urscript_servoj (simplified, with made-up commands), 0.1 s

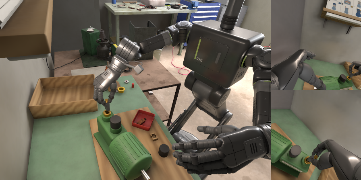R joints 72 18 -52 84 36 -94 47, 602 -87 223, 0 0 -100, 100 -4 0, 9, tips 15 35 124, 24 58 126, 6 59 125, -10 43 56, -22 42 51. L joints 48 29 8 95 65 -84 33, 566 268 349, 20 -79 -58, -97 -11 -20, 96, tips 15 12 123, 21 -106 124, 4 -106 125, -13 -107 122, -28 -104 102. Torso joints 318. Base. Camera 831 371 670, -51 -62 -60, -80 60 6
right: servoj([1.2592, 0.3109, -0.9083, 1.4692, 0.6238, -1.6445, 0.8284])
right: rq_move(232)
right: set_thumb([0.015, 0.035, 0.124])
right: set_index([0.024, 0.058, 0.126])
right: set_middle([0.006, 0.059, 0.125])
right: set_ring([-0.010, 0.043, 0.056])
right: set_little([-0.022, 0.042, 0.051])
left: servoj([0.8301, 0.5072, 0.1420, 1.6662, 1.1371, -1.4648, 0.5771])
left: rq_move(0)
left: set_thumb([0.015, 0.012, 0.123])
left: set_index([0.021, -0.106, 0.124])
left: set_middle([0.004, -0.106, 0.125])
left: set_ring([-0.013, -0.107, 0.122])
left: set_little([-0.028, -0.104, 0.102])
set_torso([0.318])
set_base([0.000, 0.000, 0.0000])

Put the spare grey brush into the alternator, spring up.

right: servoj([1.2543, 0.3141, -0.9094, 1.4664, 0.6175, -1.6336, 0.8269])
right: rq_move(255)
right: set_thumb([0.016, 0.047, 0.121])
right: set_index([0.023, 0.052, 0.124])
right: set_middle([0.006, 0.053, 0.123])
right: set_ring([-0.011, 0.042, 0.056])
right: set_little([-0.021, 0.041, 0.052])
set_base([0.000, 0.000, -0.0001])
